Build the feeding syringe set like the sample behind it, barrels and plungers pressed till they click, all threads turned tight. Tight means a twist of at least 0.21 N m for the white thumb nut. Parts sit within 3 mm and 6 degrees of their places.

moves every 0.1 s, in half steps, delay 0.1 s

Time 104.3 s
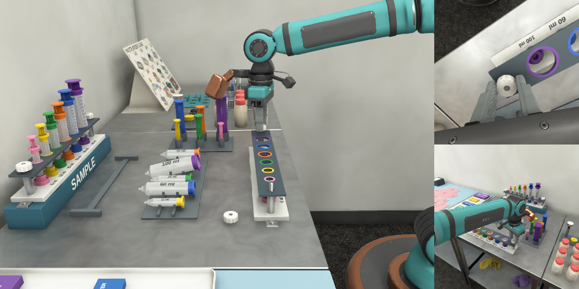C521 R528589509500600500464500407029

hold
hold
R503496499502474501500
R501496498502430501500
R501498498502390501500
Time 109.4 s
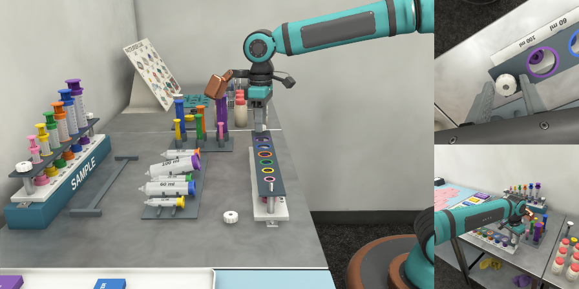C521 R527589509500600500472500404038

R503498499500368500500
R503498499500368500500
R503498499500368500500
R503496499500368500500
R503498499500366500500
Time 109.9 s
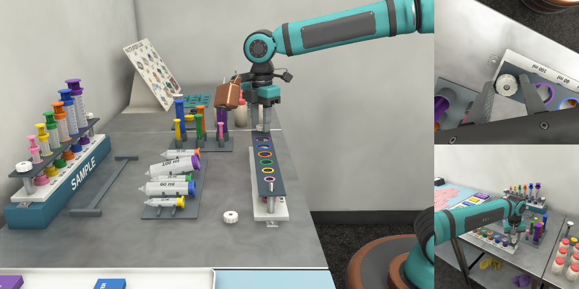C521 R527589509500600500565500424038

R503498499500366500500
R501498498500368500500
R501496498500368500500
R501496498501368498500
R503498499501368498500
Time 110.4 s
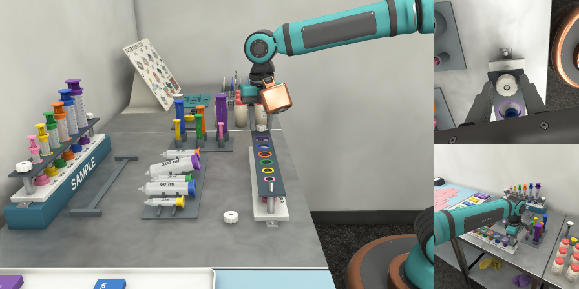C521 R527589509499600500598501518038

R503498499501376498500
R503498499500414500500
R503498499500458500500
hold
hold
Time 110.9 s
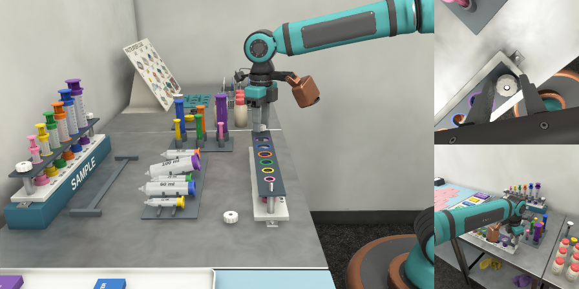C521 R528589509499600500556501583038

hold
R501496498500500500485
hold
hold
hold
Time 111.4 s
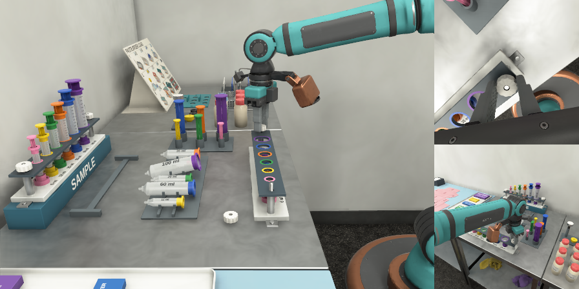C521 R528589509500600500555500583029

R501498498500526500500
R501498498500570500492
R501498498500608500500
R501498498500628500500
R501498498500634500500
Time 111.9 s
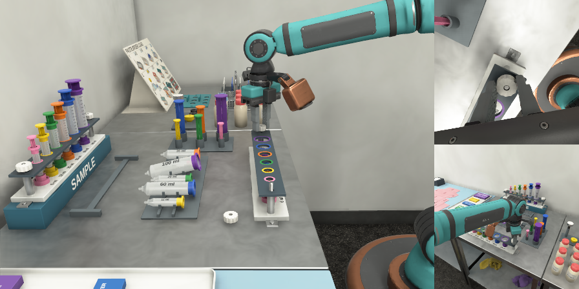C521 R528589509500600500586500552029

R501498498500634500500
R501498498500634500500
R501498498500634500500
R501498498499634502500
R501498498499634502500
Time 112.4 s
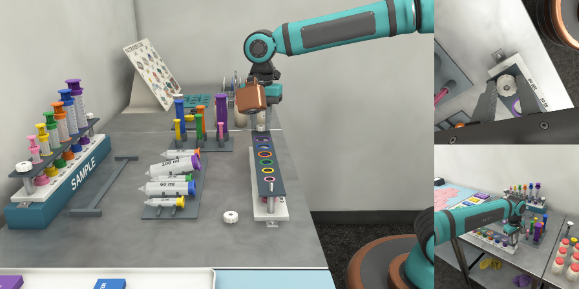C521 R528589509500600500588500452029

R501498498499634502500
R501498498499634502500
R501496498499634502500
R501496498499634502500
R501496498499608502500
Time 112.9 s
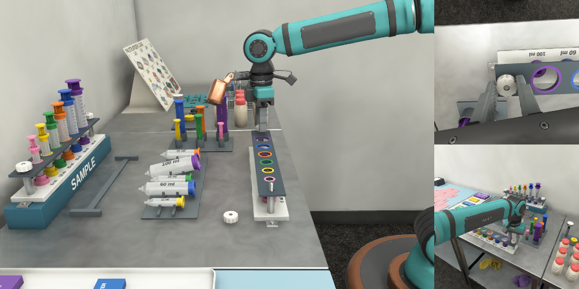C521 R528589509500600500502500400029

R501496498499564502500
hold
hold
hold
R501496498499500502510
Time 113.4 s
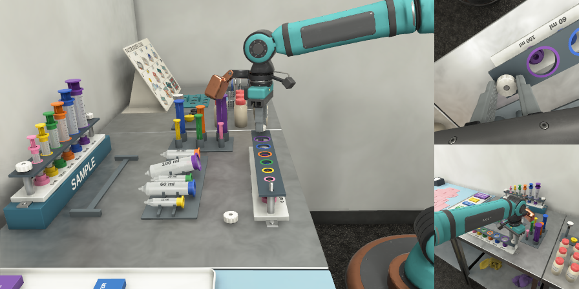C521 R528589509500600500465500406029

R501498498499500502509
hold
hold
R503498499502492501500
R503498499502454501500
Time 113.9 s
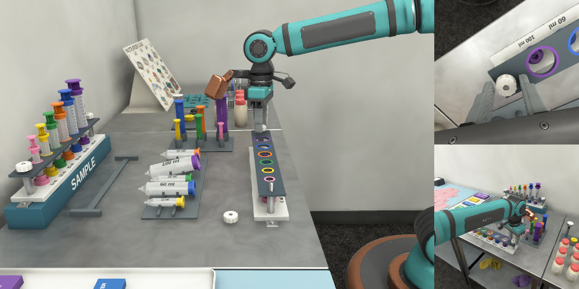C521 R527589509500600500465500406038

R503498499500410500500
R503496499500378500500
R502496501500368500500
R503496499500368500500
R501498498500368500500
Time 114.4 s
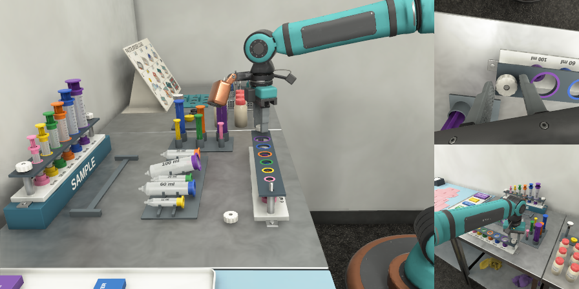C521 R528589509500600500539500408038

R501498498500368500500
R501498498500368500500
R503498499500368500500
R503498499500368500500
R503498499501366498500
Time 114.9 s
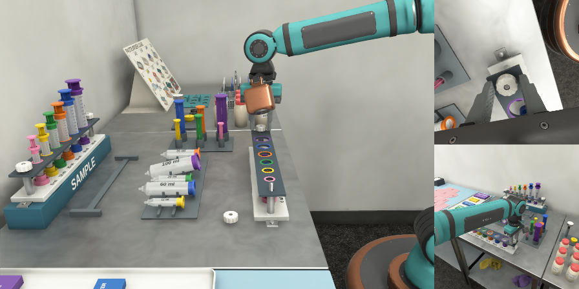C521 R527589509499600500599501487038

R503498499501366498500
R503498499501368498500
R503498499500376500500
R501498498500414500500
R501496498500458500500
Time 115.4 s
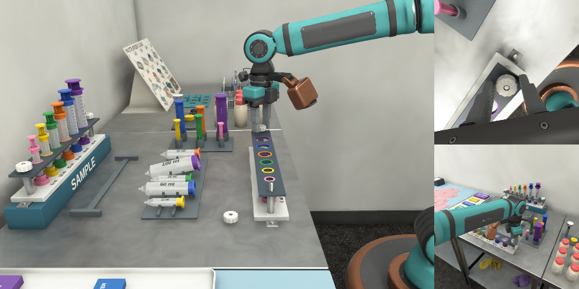C521 R528589509500600500564500577038

hold
hold
R503498499
R503498499500500500485
hold
hold
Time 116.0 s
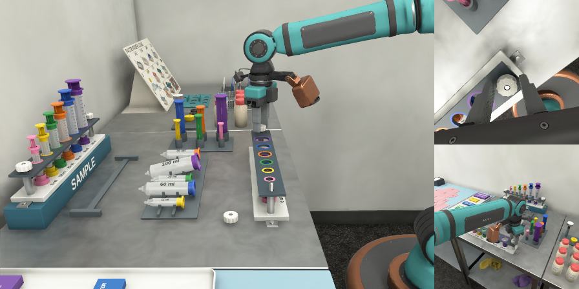C521 R527589509500600500555500583030

hold
R501498498500508500500
R501498498500546500493
R501498498500590500504
R501498498500622500500
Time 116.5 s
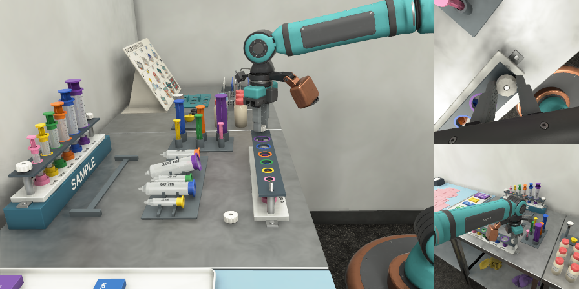C521 R528589509500600500567500574028

R501498498500632500500
R501498498500634500500
R501498498499634502500
R501498498499634502500
R501498498499634502500
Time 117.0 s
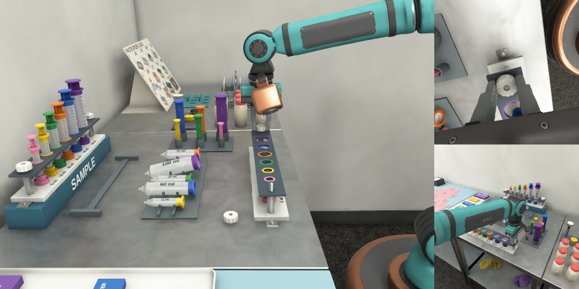C521 R528589509500600500598500481029

R501498498500634500500
R501498498500634500500
R501498498502634501500
R501498498501632503500
R501498498501632503500
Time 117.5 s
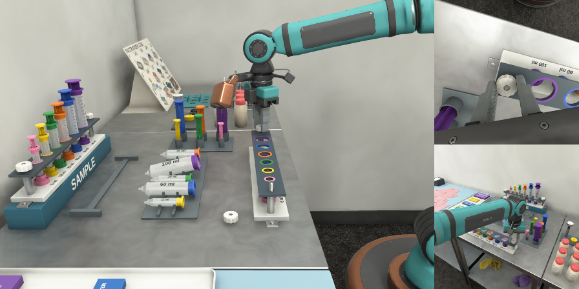C521 R528589509501600500543500409029

R501496498501626503500
R501496498500588500500
R501496498500544500500
hold
hold
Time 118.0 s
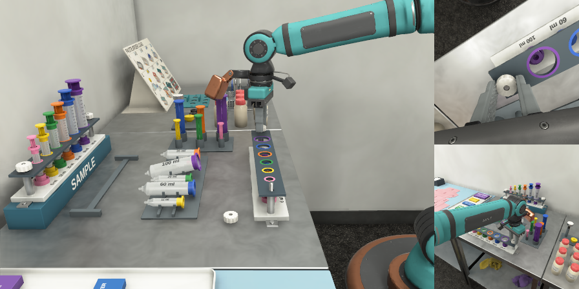C521 R528589509500600500465500406028

hold
R501498498502500501510
hold
hold
hold
R503498499500474500500
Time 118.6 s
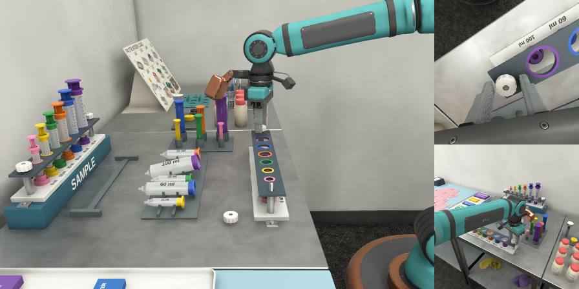C521 R527589509500600500464500407038

R503498499500430500500
R503498499500392500500
R503496499500372500500
R503496499500368500500
R502498501500366500500
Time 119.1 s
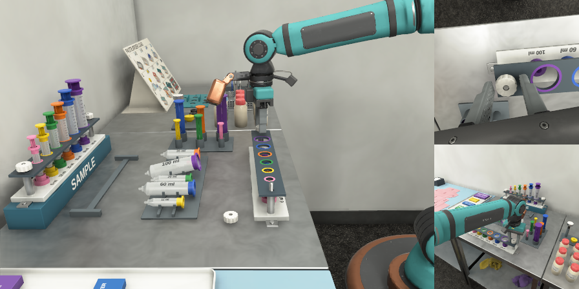C521 R528589509500600500519500402038

R502498501500368500500
R503498499500368500500
R501496498500368500500
R501498498500368500500
R501498498501368498500
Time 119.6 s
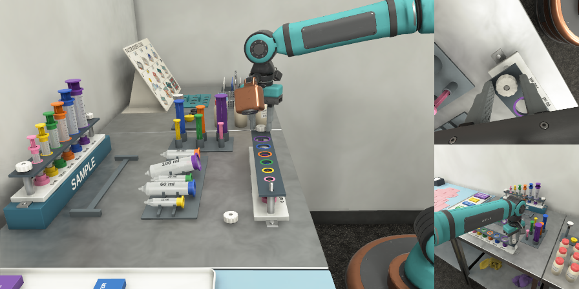C521 R528589509499600500594501467038

R503498499501368498500
R503498499501366498500
R503498499500366500500
R503498499500392500500
R503496499500438500500
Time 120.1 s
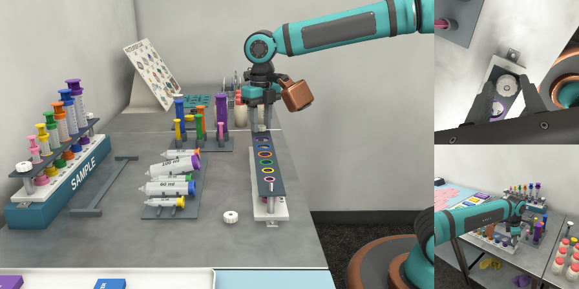C521 R527589509499600500576500565038

hold
R501498498501496498500
hold
hold
R503496499500500500485
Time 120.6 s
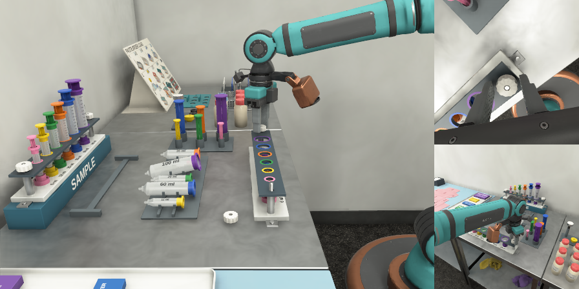C521 R527589509500600500555500584038

hold
hold
hold
R501498498500526500500
R501498498499570502493
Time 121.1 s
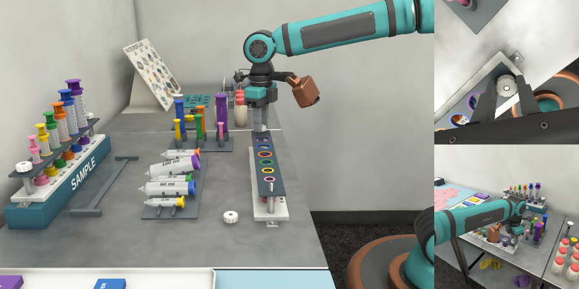C521 R528589509500600500555500584029

R501498498499610502500
R501498498499628502500
R501498498499632502500
R501498498499632502500
R501496498499632502500
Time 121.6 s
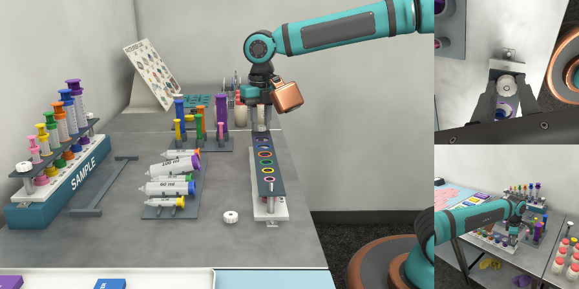C521 R528589509500600500598500522029

R501496498499632502500
R501496498500632500500
R501496498500634500500
R501496498499634502500
R501496498501634503500
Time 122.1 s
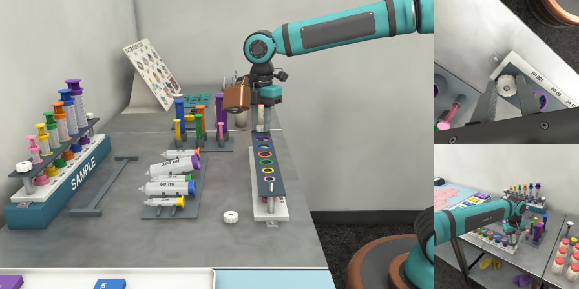C521 R528589509501600500568500427029

R501496498501632503500
R501496498501632503500
R501496498502608501500
R501496498502564501500
hold
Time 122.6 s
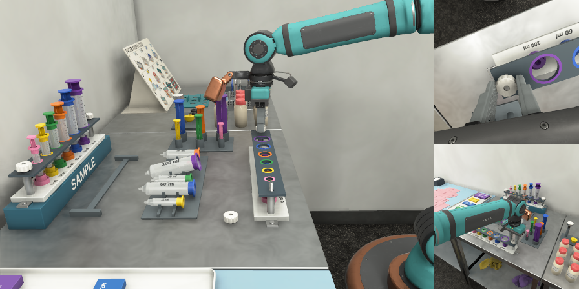C521 R528589509500600500482500402029

hold
hold
R500496500500498500510
hold
hold
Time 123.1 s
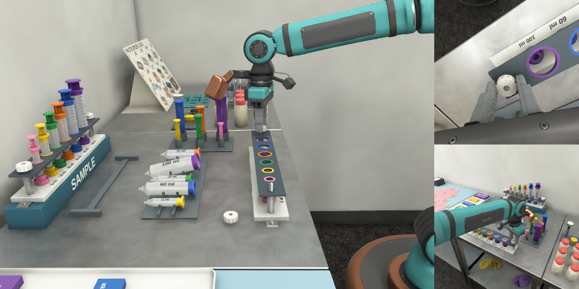C521 R528589509500600500464500407038

R503498499
R503498499502492501500
R503498499502454501500
R503498499500410500500
R504498498500380500500
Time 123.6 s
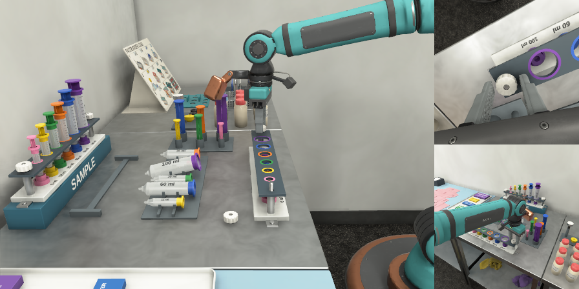C521 R527589509500600500480500402039

R503498499500370500500
R503498499500368500500
R503498499500366500500
R501498498500366500500
R501496498500368500500
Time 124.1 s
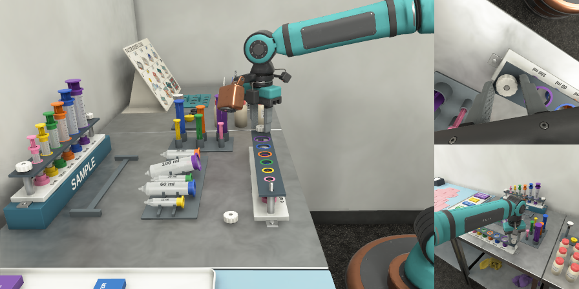C521 R528589509500600501573501432039

R503496499500368500500
R503498499500368500500
R503498499501368498500
R501498498501368498500
R501498498501366498500
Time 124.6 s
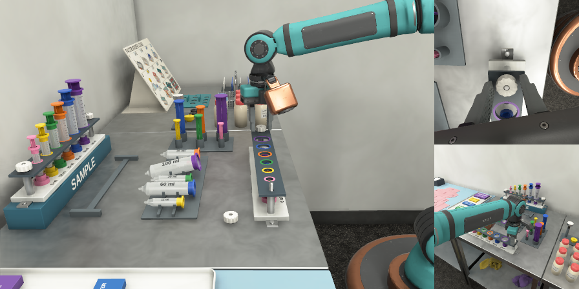C521 R528589509499600500596501528039

R503498499500374500500
R503498499500414500500
R503496499500458500500
hold
hold
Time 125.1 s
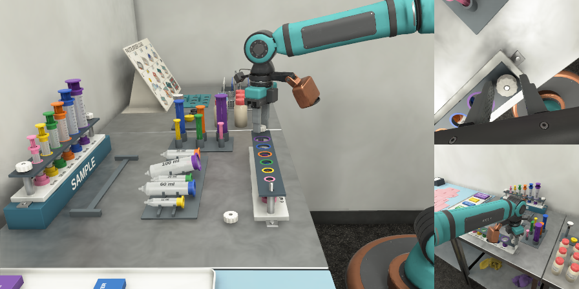C521 R527589509499600500555501584039

hold
R503498499500502500481
hold
hold
hold
R501498498500508500500
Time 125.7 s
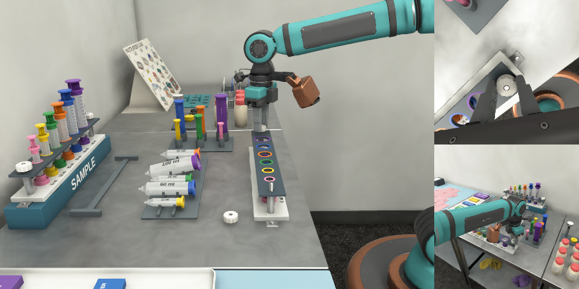C521 R528589509500600500555500583029

R501498498500546500500
R501498498500590500500
R501498498500620500500
R501498498500632500500
R501498498500634500500
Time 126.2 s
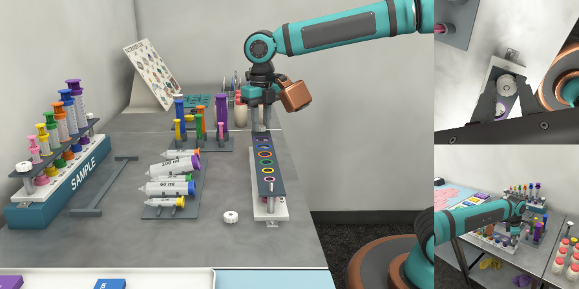C521 R528589509500600500591500542029

R501498498500634500500
R501498498500634500500
R501498498500634500500
R501498498499634502500
R501498498499632502500
